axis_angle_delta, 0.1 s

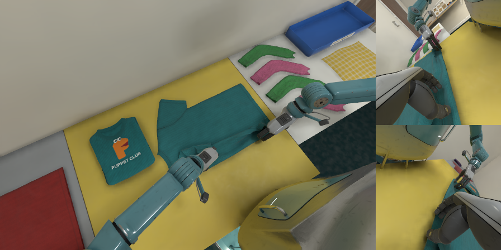R 333 -150 29, 0 0 -100, -1 100 0, 40, tips 15 19 124, 21 74 125, 4 74 125. L 357 137 37, 0 0 -100, -30 95 0, 45, tips 15 -17 124, 21 -77 125, 4 -77 125. Base. Camera 281 262 722, 33 -19 -92, -48 -88 0

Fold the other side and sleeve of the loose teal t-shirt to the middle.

right position: 0.5 0.0 -0.5; gripper: 4.1; thumb: 0.0 -0.1 0.0; index: 0.0 0.0 -0.1; middle: 0.0 0.0 0.0
left position: 0.5 -0.2 -1.0; rotation: -0.03 0.03 -1.00 2.1; gripper: 4.5; thumb: 0.0 0.1 0.0; index: 0.0 0.0 0.0; middle: 0.0 0.0 0.0
base: 0.0 0.0 0.0
